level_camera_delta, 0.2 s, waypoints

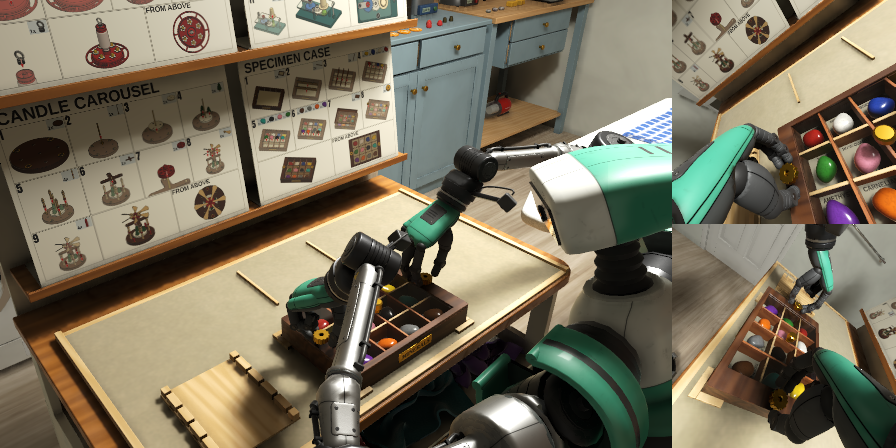R 173 636 912, 0 100 2, -84 1 -54, 30, tips 15 25 124, 24 69 125, 6 69 125, -10 40 65, -22 39 58. L -17 639 745, 2 100 -1, 78 -2 -62, 29, tips 15 -25 124, 24 -69 126, 6 -69 125, -10 -40 64, -22 -39 58. Base. Camera 709, 0 50 87, 100 -1 0

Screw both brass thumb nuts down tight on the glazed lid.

R500500501499444499501t500500500i500500500m500500500r500500501l500500500 L499498501499443501501t500500500i500500500m500499501r500500502l500500502 B500500500
